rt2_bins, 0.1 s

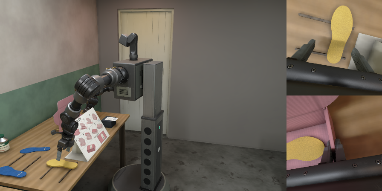R 573 -14 45, 50 8 -86, 16 -99 0, 8. L 238 613 97, 30 5 -95, 17 -99 0, 94. Base. Camera -652 1495 816, 37 -89 -28, -92 -39 1

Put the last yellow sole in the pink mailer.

0 128 128 128 128 128 128 255 132 127 117 128 128 128 37 128 128 128
